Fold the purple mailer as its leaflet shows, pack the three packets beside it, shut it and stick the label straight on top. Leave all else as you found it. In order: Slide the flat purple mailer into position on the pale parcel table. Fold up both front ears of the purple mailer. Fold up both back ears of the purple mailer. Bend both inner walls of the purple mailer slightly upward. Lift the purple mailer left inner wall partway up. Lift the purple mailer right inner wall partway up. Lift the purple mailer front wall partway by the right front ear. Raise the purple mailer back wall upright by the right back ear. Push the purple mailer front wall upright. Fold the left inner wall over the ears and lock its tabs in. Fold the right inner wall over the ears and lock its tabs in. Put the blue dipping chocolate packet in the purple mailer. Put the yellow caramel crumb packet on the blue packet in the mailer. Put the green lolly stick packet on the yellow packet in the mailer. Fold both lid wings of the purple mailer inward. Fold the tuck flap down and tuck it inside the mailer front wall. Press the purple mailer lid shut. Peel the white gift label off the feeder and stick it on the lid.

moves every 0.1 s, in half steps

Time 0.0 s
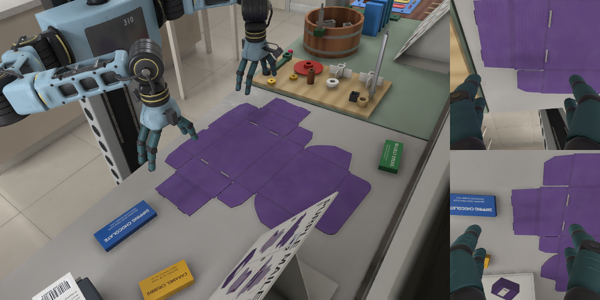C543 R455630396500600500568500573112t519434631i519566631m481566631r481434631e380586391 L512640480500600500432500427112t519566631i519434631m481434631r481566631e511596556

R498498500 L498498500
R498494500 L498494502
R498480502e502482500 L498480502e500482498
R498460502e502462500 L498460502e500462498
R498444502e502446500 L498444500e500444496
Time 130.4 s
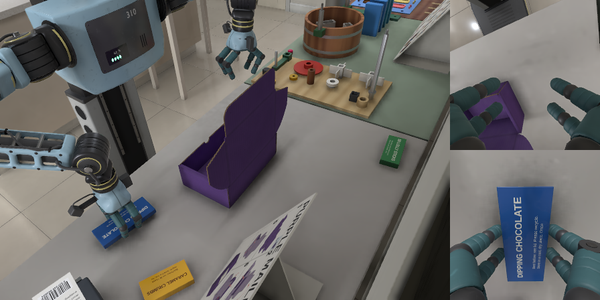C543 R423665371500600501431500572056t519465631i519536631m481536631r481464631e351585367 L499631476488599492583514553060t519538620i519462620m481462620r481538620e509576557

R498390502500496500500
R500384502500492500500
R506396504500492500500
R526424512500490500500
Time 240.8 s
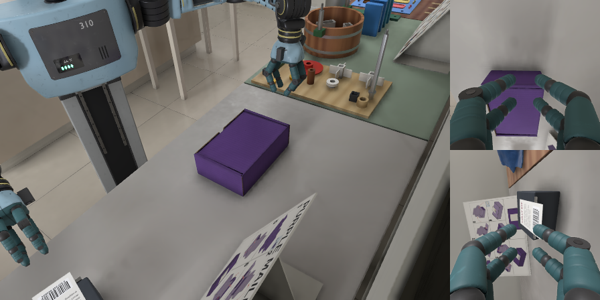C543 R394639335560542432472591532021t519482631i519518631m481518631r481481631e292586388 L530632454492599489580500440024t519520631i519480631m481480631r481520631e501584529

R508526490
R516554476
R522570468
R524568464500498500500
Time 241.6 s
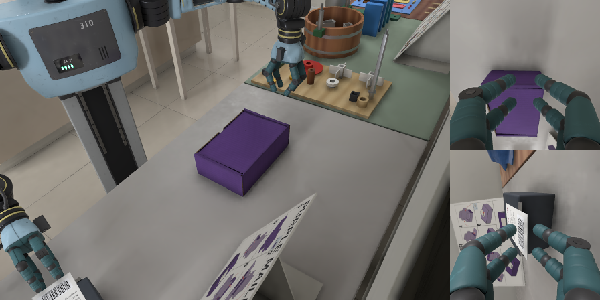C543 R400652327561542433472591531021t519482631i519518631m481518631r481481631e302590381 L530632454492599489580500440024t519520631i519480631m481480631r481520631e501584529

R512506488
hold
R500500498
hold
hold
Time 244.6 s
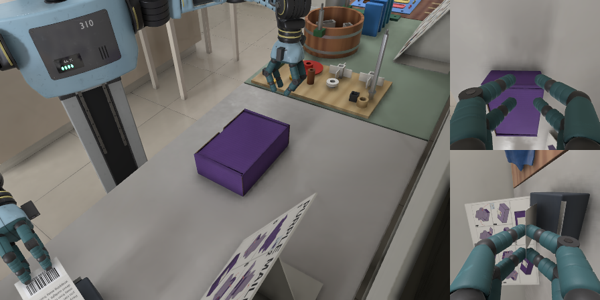C543 R403635323560542432472591532000t519496630i519507630m481507630r481496631e302583381 L530632454492599489580500440024t519520631i519480631m481480631r481520631e501584529

hold
hold
R498494500
hold
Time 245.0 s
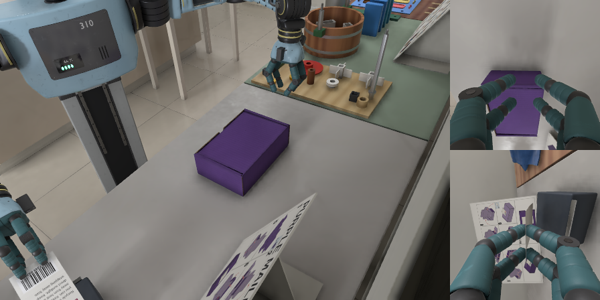C543 R404630323560543433471591532000t519496630i519507630m481507630r481496631e301581381 L530632454492599489580500440024t519520631i519480631m481480631r481520631e501584529

hold
B500500504
B500500514
B500500529
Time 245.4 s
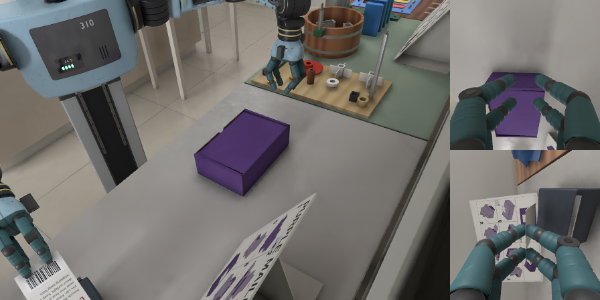C543 R406630323561542433471591531000t519496630i519507630m481507630r481496631e303581380 L530632456492599489581500441024t519520631i519480631m481480631r481520631e501584531

B500500544
Ri500482490m500482491 B500499557
B500499567
B500500573
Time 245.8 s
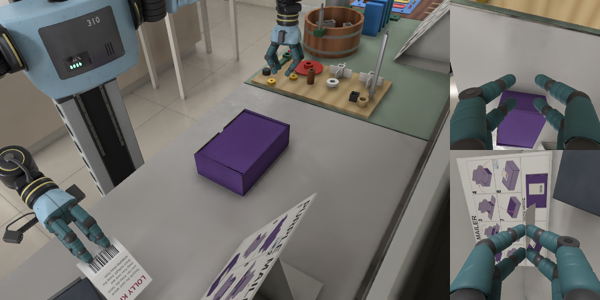C543 R435630330572542446466591525000t519496630i519507630m481507630r481496631e320581370 L533632484494599488590500457024t519520631i519480631m481480631r481520631e492584549

B500500575
B500499574
B500499569
B500500561
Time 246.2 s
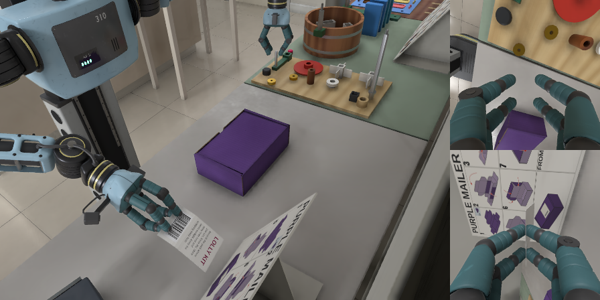C543 R462630343581542460462591519000t519496630i519507630m481507630r481496631e345581359 L530632512496599486597500474024t519520631i519480631m481480631r481520631e476584571

B500500549
B500500535
L498498500 B500500519
hold
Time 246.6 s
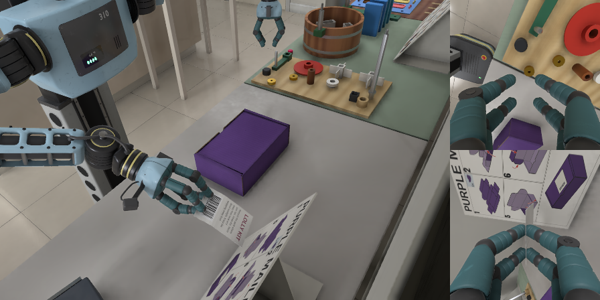C543 R477630354585542469460591514000t519496630i519507630m481507630r481496631e359581357 L526632529498599486599500485024t519520631i519480631m481480631r481520631e466584581

hold
hold
hold
hold
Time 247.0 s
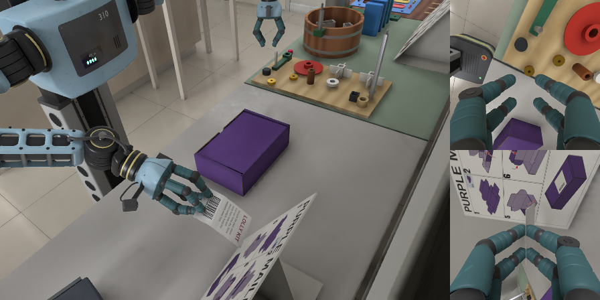C543 R477630353585542469460591514000t519496630i519507630m481507630r481496631e359581357 L526632528498599486599500485024t519520631i519480631m481480631r481520631e466584581

R504498538498504498500
R511496576498510496500
R517494614496514494500
R521494634496516492500
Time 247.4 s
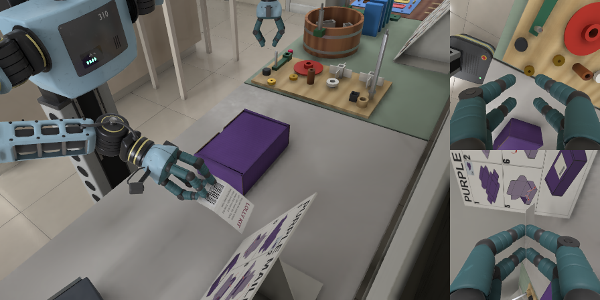C543 R479629364584540464462591515000t519496630i519507630m481507630r481496631e364581356 L526632528498599486599500485024t519520631i519480631m481480631r481520631e466584581

R523494646496514492500
R523494652496514492500e638506527
R523496652496514492500e648510541
R523498650496516492500e654516557
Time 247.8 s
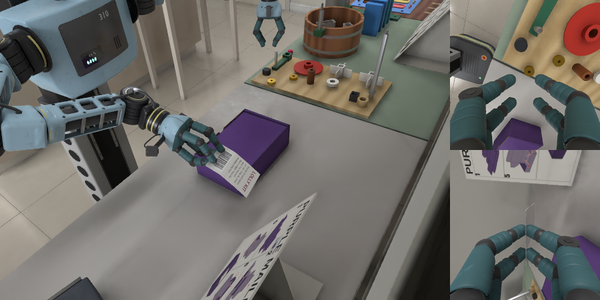C543 R483629388583536457467593516000t519496630i519507630m481507630r481496631e384582359 L526632529498599486599500485024t519520631i519480631m481480631r481520631e466584581

R523504652496516492500e657528579
R523508654496516492500e653536597
R523512654496516492500
R521514650496516492500
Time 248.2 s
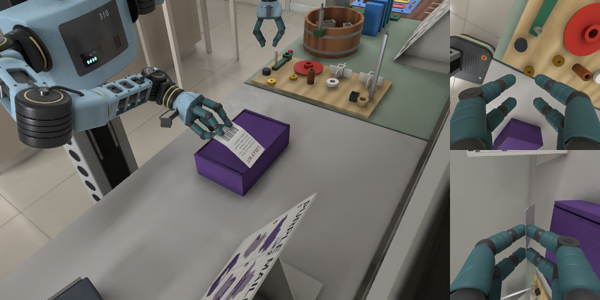C543 R488630412580532448473595516000t519496630i519507630m481507630r481496631e408587373 L526632529498599486599500485024t519520631i519480631m481480631r481520631e466584581

R519514640498514492500
R517514622498514492500
R509508584
R502504546
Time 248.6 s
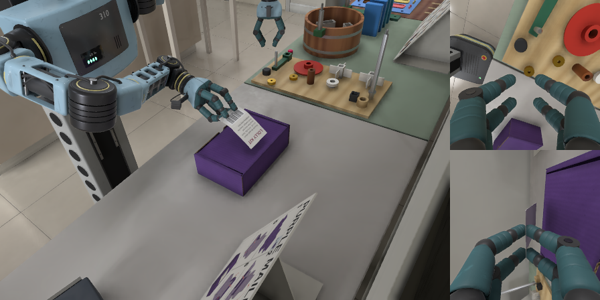C543 R490632430577528442477596517000t519496630i519507630m481507630r481496631e423594391 L526632529498599486599500485024t519520631i519480631m481480631r481520631e466584581

hold
hold
hold
hold
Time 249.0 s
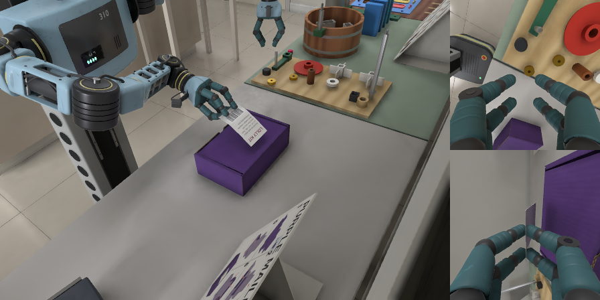C543 R490632431577528442478596517000t519496630i519507630m481507630r481496631e424595393 L526632528498599486599500485024t519520631i519480631m481480631r481520631e466584581

R500504500 L494500466502506500500
R500510498 L489502430504512498500
R500516498 L487504392504518498500
R502518496 L487504370504520498500
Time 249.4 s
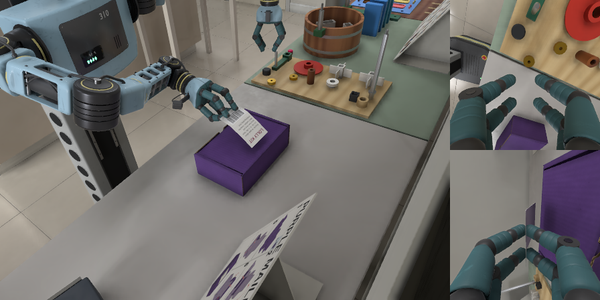C543 R491634431577528442478596517000t519496630i519507630m481507630r481496631e424596394 L525633518498599488598500479024t519520631i519480631m481480631r481520631e470585578

R500520498 L487504356504520498500
R500520500 L487504348504520496500
R498522500 L487504342504520496500
R498524500 L487504338504520496500
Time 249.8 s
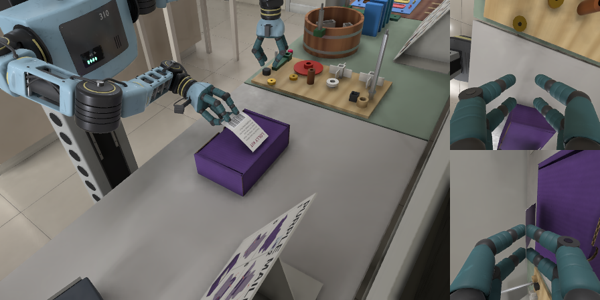C543 R491637431577528442478596517000t519496630i519507630m481507630r481496631e424597394 L524634494498600491595499468024t519520631i519480631m481480631r481520631e481588564

R496524500504500506500 L485506334504520498500e563512367
R494522502510500514500 L483506332504520498500e553502362
R494520502516500522500 L481506334504520496500e543500352
R492522504520500526500t500514492i499482490m499482490r499521487 L481506336504520496500
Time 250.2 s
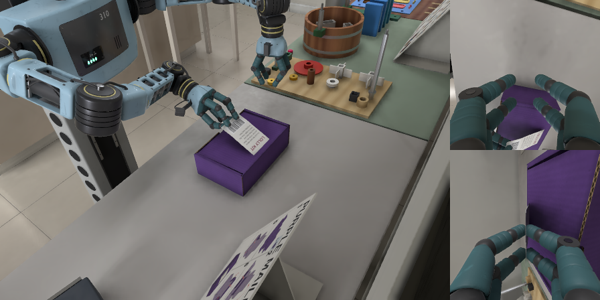C543 R491641431575534443472594521000t519496630i519507630m481507630r481496631e423599394 L522635471497600494591500459024t519520631i519480631m481480631r481520631e491590543

R492522504522500528500 L479506344504520496500
R492522504522500528500 L475508350504520496500
R492522502522500530500 L473510362504520496500
R494520502522500528500 L469512374504520496500
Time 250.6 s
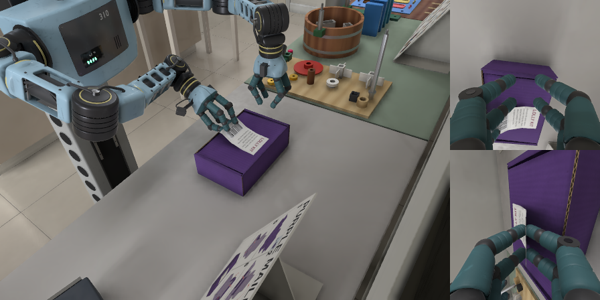C543 R490645432568552448458585531000t519496630i519507630m481507630r481496631e422600392 L519636447498600497586500449024t519520631i519480631m481480631r481520631e492590520

R496514500516500520500 L465512390504520496500
L461512404502518496500
L457516420502514496500
L455520432
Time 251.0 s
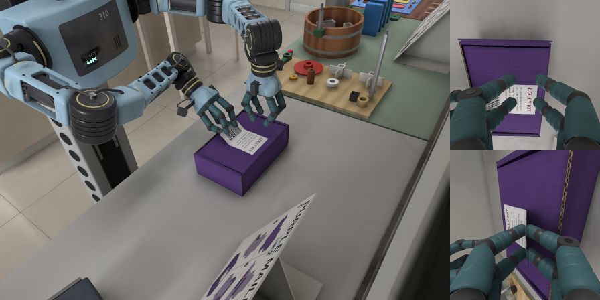C543 R490647432563561452451579537000t519496630i519507630m481507630r481496631e421601391 L513639429500600500580500440024t519520631i519480631m481480631r481520631e488589503

L454528442
L454532450
L460536462
L468534474
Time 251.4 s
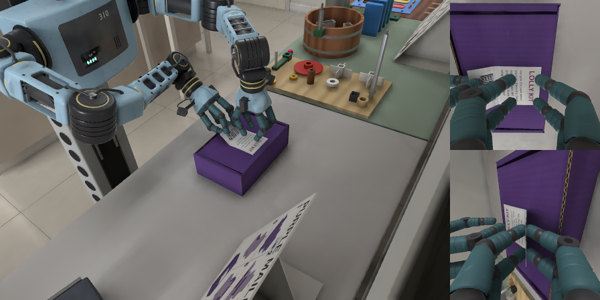C543 R490647432563561452451579537000t519496630i519507630m481507630r481496631e421601391 L506644422500600500580500440024t519520631i519480631m481480631r481520631e485591496

Ri499482491m499482491r499521488 L480534486
Ri499482491m499482491r499521488 L488532494
Ri499482490m499482490r499521487 L494528500
Rt501514492i499482490m499482490r499521487 L496522502
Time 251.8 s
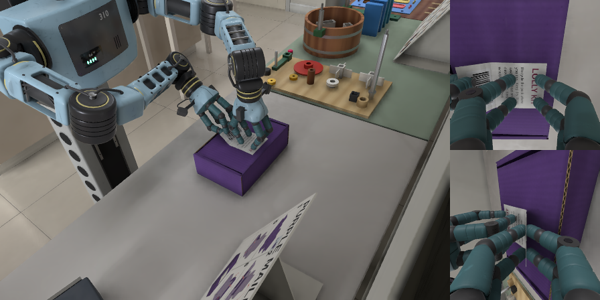C543 R490647432563561452451579537000t519496630i519507630m481507630r481496631e421601391 L504649420500600500580500440024t519520631i519480631m481480631r481519631e484593494

L498516502
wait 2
Lr500502501
Lt499501501
Lr500503501
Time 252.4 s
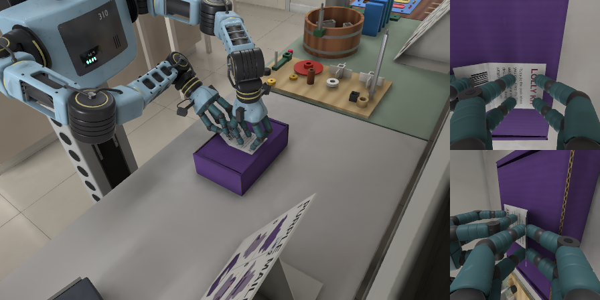C543 R489647432563561452451579537000t519496630i519507630m481507630r481496631e421601391 L504649420501600499580499440023t519520630i519480631m481480631r481518630e484594494

R498496500t500507497i499491496m499491496r499511495
R500494500t499500500i500501500m500500501r500499500
Rt500498500i500502500m500502500r500498500 Lt500501502r500504502
R500494500t500496500i500504500m500504500r500496500
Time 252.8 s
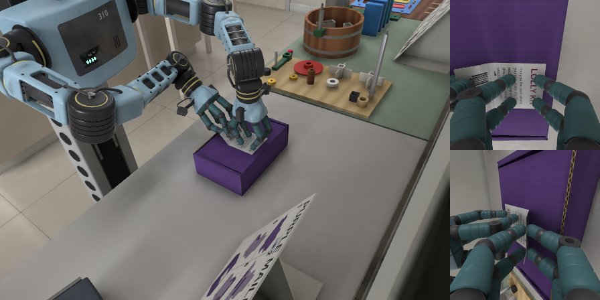C543 R490647432563561452451579537000t519495631i519508630m481508631r481494631e421601391 L504649420501600499580499440023t518519631i519480631m481480631r481518630e484594494

Rt500491500i500508500m500508500r500491499
Rt500491500i500509500m500509500 Lt500502501r500505501
Ri500509500r500494500 Lr500505501
Ri500507500 Lt500503501
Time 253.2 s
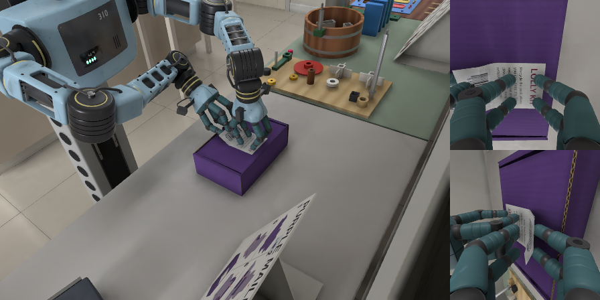C543 R490646432563561452451579537018t519485630i519519631m481518630r481486631e421600391 L504649420502600499580498440023t519519631i519480631m481480631r481519631e484594494

R498498502 Lr500505501
R488492508 Lr500506501
R476482516
R468474522502500502500i500499500m500499500
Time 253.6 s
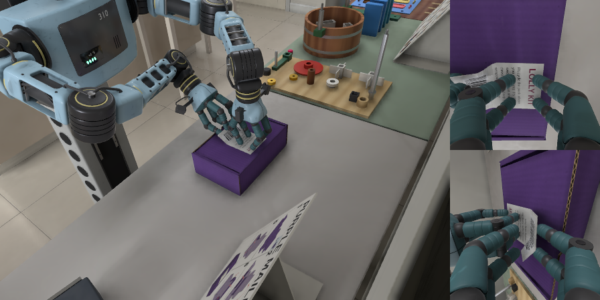C543 R488645433563561452451579537022t519485630i519522631m481520631r481485631e421600391 L504649420501600500580499440021t519517631i519480631m481479631r481519630e484594494

R462468522506498504500t500500501i500498500m500499501 Lt500506502r500506502
R456464504516496514500i500496500
R446462478528492522500i500495500m500495498 L500510502t500507502m500503500
R427462437538490528500i500495500m500496499 L500500502t500507501
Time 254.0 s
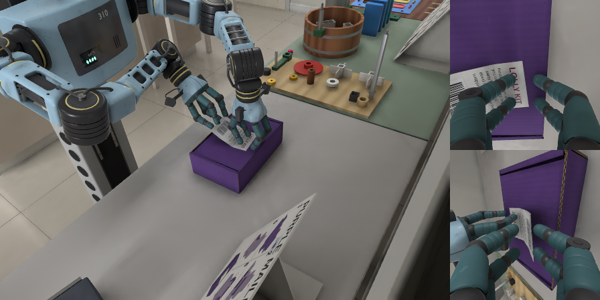C543 R482641434560567458447574541018t519485631i519519631m481519632r481485631e419599387 L504649420501600499580499440022t519518631i519480631m481479631r481521631e484594494

R413464405542490532500m500497499 L498486502r500503501
R399464383544490532500 L488474510
R391464375544490534500 L470462522t500501500r500500501
R393466381544490532500m500500499 L448462540t500497500r500497500
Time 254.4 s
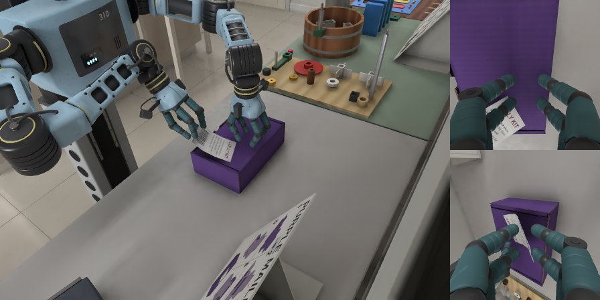C543 R466635415547586482431549554015t519485631i519516631m481516631r481485631e398597367 L502646422500600500580500440028t519524632i519480631m481480631r481524632e485593496

R405470395540490530500m500501500 L434472555t500496499r500496499
R435478429530492522500 L440496550
L456518538
Rm500502500 L474534522
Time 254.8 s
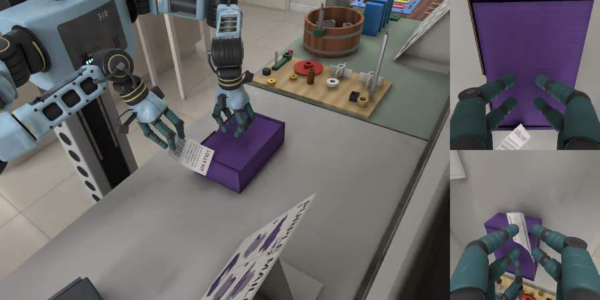C543 R456632405538592498425533557015t519485631i519516631m481517631r481485631e377594358 L494644428501600500580499440024t519521631i519480631m481480631r481520631e489593505

L486538512
L492532508
Rm500501501 L496522506
L496504504
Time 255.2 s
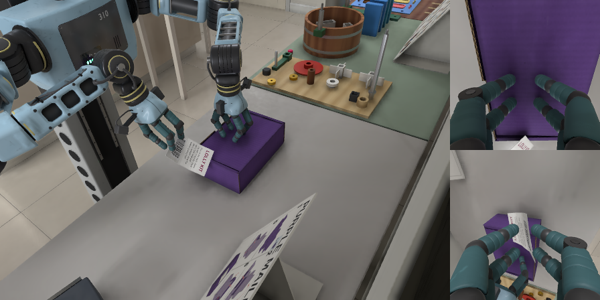C543 R455632404537593498424531557015t519485631i519516631m481519631r481485631e376594358 L492650429500600500580500440024t519521631i519480631m481480631r481520631e489596506

L498486504
L504466512
L512450524
Rm500499500 L526442558
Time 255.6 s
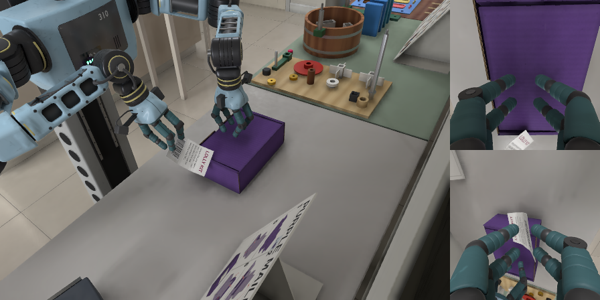C543 R456632404537593499424531557015t519485631i519516631m481519632r481485631e376594358 L493645431500600500580500440024t519520631i519480631m481480631r481520631e489594507

R498498502 L543442592
L557446626
L567450643
Rm500500499 L567456643
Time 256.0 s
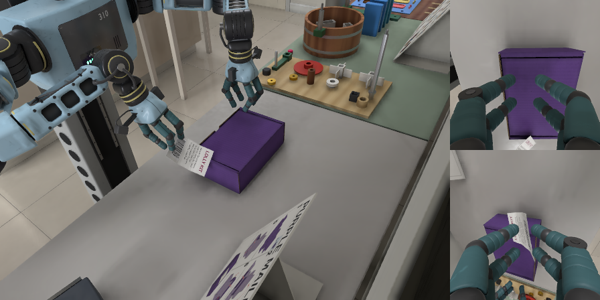C543 R455632404537593499424531557015t519485631i519516631m481518631r481485631e376594358 L502636450500600499580499440024t519520631i519480631m481480631r481520631e492591523

L561462630
L541474592
hold
hold
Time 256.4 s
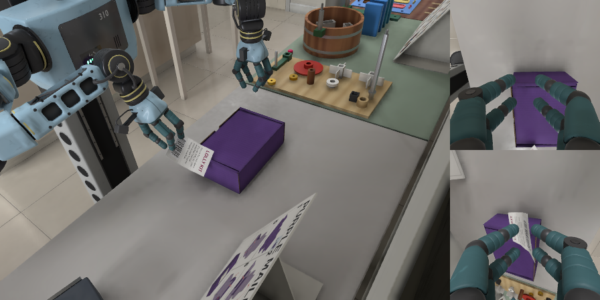C543 R456632404537593498424531557015t519485631i519516631m481518631r481485631e376594358 L509632464500600499580499440024t519520631i519480631m481480631r481520631e492589538

hold
L500498502
hold
Rm500500501
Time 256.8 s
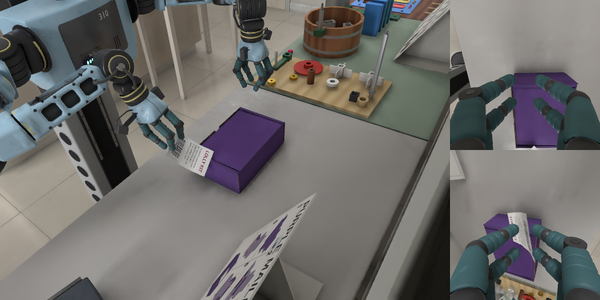C543 R456632404537593498424531557015t519485631i519516631m481518631r481485631e376594358 L509632464500600500580500440024t519520631i519480631m481480631r481520631e492589538

hold
R502498508
R504496514
R508494522
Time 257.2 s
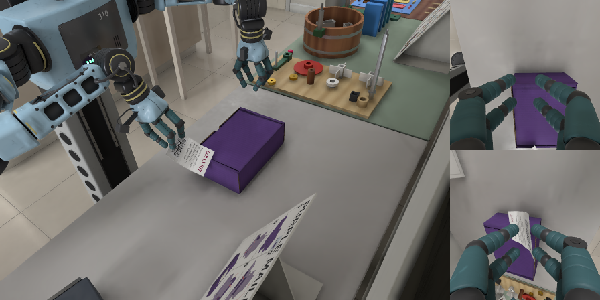C543 R456632405537593498424531557015t519485631i519516631m481518631r481485631e377594358 L509632464500600500580500440024t519520631i519480631m481480631r481520631e492589538

R510494526 L498500502
R510494526
R508494524
R506494518500500500500
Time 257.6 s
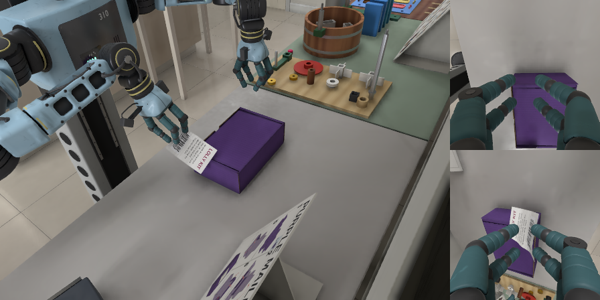C543 R458631409537593498424531557015t519485631i519516631m481518632r481485631e382594359 L509632464500600500580500440024t519520631i519480631m481480631r481520631e492589538

Rm500499499
hold
hold
hold
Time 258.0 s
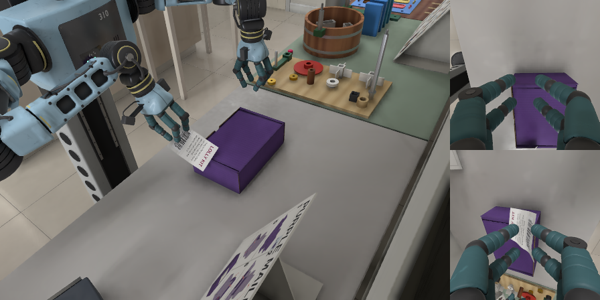C543 R458631410537593498424531557015t519485631i519516631m481517631r481485631e383594360 L509632464500600500580500440024t519520631i519480631m481480631r481520631e492589538

R498496500m500501500 L500498500
R504484500496502502500 L516500494496500502500
R512468500494502504500e528478506 L532502488492500506500
R520456500490504504500 L550504482488500510500
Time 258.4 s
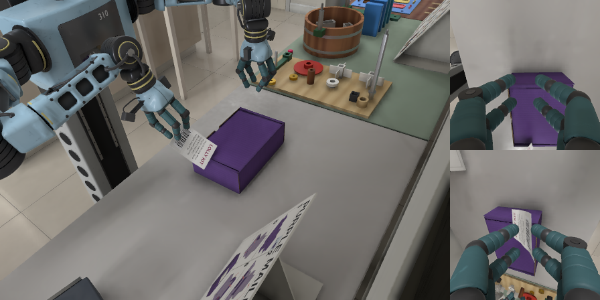C543 R459628410536593496424531557015t519485631i519516631m481518631r481485631e385593360 L512633463498600498580500440024t519520631i519480631m481480631r481520631e492589537

R524452502490504506500 L560506480486498510500
R528458506488504504500 L566506477484498510500
R532464512488504504500m500500501 L570504475484498508500
R538472518488504504500 L568504475484498508500
